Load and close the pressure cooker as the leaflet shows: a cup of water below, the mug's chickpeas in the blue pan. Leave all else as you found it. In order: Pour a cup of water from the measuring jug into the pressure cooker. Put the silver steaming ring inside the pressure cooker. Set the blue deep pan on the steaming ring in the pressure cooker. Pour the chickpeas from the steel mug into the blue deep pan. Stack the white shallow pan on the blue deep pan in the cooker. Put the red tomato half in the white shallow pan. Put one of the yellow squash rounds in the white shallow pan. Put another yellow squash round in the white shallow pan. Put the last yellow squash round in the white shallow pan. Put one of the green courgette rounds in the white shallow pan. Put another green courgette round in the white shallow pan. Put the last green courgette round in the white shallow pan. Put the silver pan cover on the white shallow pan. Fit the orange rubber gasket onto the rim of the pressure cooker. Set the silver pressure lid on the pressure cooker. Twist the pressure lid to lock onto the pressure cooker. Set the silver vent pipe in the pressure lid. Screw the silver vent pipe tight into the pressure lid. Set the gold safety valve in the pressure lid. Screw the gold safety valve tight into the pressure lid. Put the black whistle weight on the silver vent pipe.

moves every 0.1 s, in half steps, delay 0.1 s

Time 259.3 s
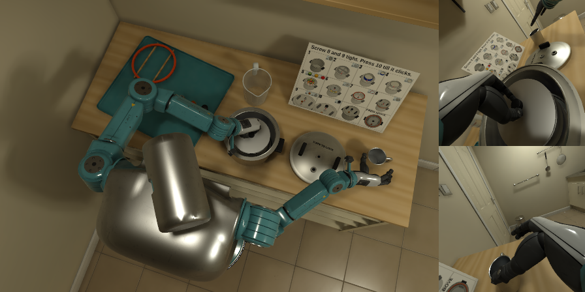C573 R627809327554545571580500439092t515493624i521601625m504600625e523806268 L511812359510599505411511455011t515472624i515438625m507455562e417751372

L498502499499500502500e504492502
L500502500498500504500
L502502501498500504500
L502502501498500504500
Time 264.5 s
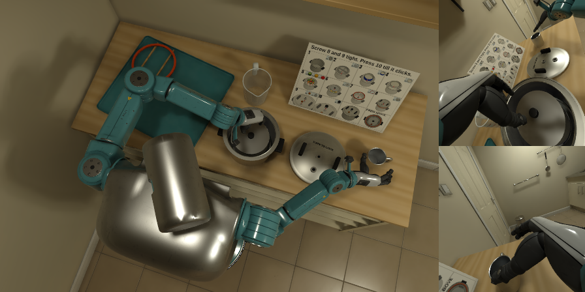C573 R627809327554545571580500439092t515493624i521601625m504600625e523806268 L511793359500600501411500455045t515492626i516412627m505452597e420735373

Lm500451518
Lt500507498m501472502
Lm501488499
Lm500495499
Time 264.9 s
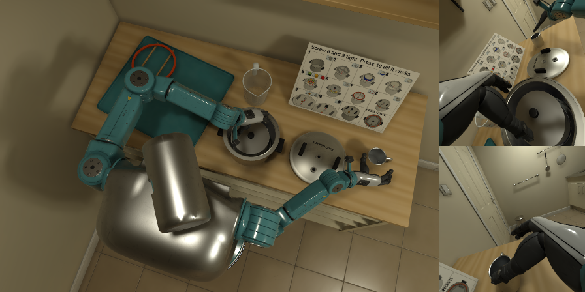C573 R627809327554545571580500439092t515493624i521601625m504600625e523806268 L511793359500600501411500455096t515512623i521395624m504397626e420735373

hold
L494502504500498500500t500490501i500505501m500506500
L483504510500496500500t500488501i500511501m500512500
L467508521500494500500t500487501i500512501m500512500
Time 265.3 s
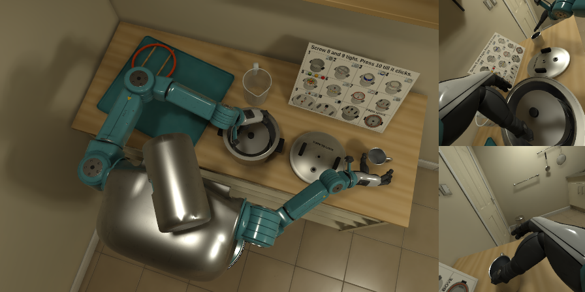C573 R627809327554545571580500439092t515493624i521601625m504600625e523806268 L510793359500600501411500454095t515507624i521398625m504397625e420735374

L453514530500492500500t500488500i500512500m500512500
L440518540500488500500t500487500i500511500m500512500
L425522549500486500500t500487500i500511500m500512500e426506512
L416524556500484500500t500487500i500511500m500512500e418504509
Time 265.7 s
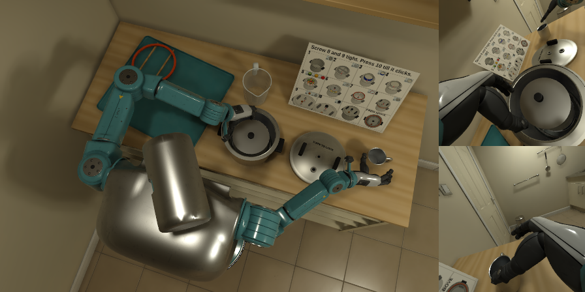C573 R627809327554545571580500439092t515493624i521601625m504600625e523806268 L497797368500600501416501446060t515490624i521415626m504415625e406738376

L412524556500484500500t500489500i500511500m500512500e412506504
L412524556500484500500t500491500i500512500m500512500e414508499
L412526556499484502500t500501500i500502500m500501500e416508493
L412526556499484502500t500493499i500506499m500502499e420508489
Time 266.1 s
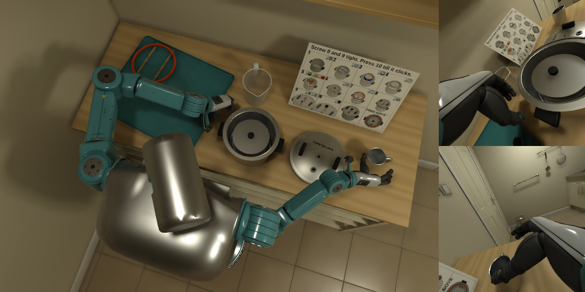C573 R627809327554545571580500439092t515493624i521601625m504600625e523806268 L481802378501600501422501438037t515479624i521427626m504428625e392739377

L414526557500482500500t500498500i500503500m500503500e422506485
L414526557500482500500t500496500e423504481
L412526556500484500500t500497500i500503500m500501500e429504477
L411526558500484500500t501488498i500508498m500503499
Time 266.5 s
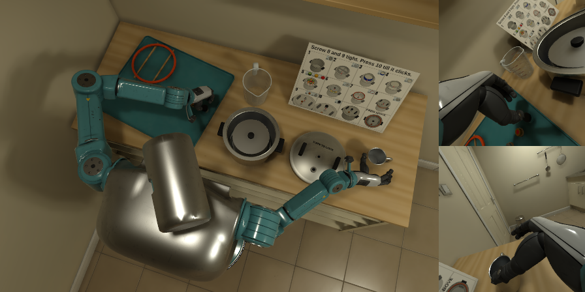C573 R627809327554545571580500439092t515493624i521601625m504600625e523806267 L460808392500600500431501428031t515476624i521431626m504430625e371740372

L414526557499484502500t500499500i501500500m500501500
L414524557499482502500t500503500
L412526556500482500500t499506501i500496501
L411526558500484500500e454496475
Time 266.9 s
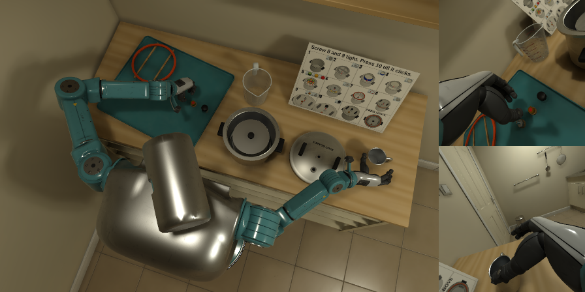C573 R627809327554545571580500439092t515493624i521601625m504600625e523806268 L443812403500600500439500421028t515474624i521432625m504431625e362741368

L411524558500484500500e463494478
L414524557500484500500e468498478
L414526557500484500500e473502480
L414526557500482500500e480502485
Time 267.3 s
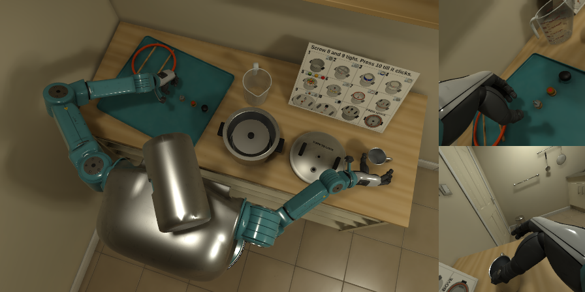C573 R627809327554545571580500439092t515493624i521601625m504600625e523806268 L425818415500600500449500414030t515476624i521431625m504431625e353741363

L412526556502482501500e482502486
L414524557502484501500
L412524556500484500500
L420522551500484500500
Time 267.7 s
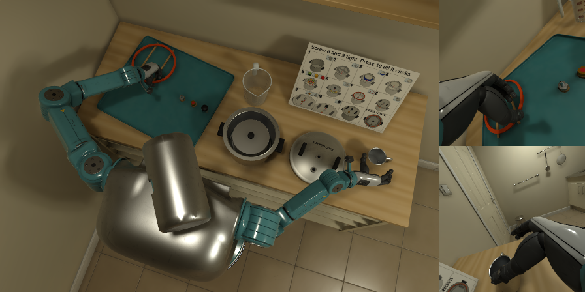C573 R627809327554545571580500439092t515493624i521601625m504600625e523806268 L406823427500600500460500408030t515476624i521431625m504431625e350741360

L433520546500486500500
L449516535499490502500
L461510525501494503500
L476506516502496501500
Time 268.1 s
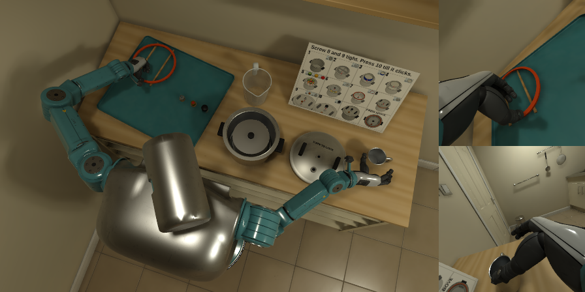C573 R627809327554545571580500439092t515493624i521601625m504600625e523806268 L393827436500600499468499405030t515476624i521431625m504431625e350742360

hold
L497500501
hold
L500500500
